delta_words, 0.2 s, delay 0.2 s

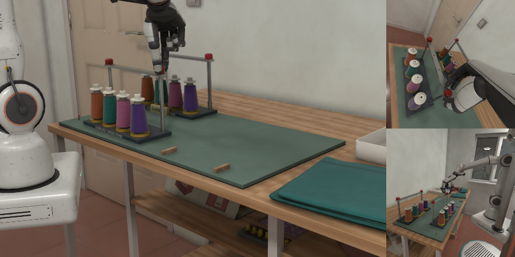R -107 243 1498, 1 100 0, 8 0 100, 34, tips 21 39 177, 34 94 178, 9 94 178, -14 57 93, -31 55 85. Base. Camera 466, -1 28 96, 100 3 0

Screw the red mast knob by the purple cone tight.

R down 1 away 1 ccw 34 tipleft 1 open 1t500500500r500500500l500500500 B500500500
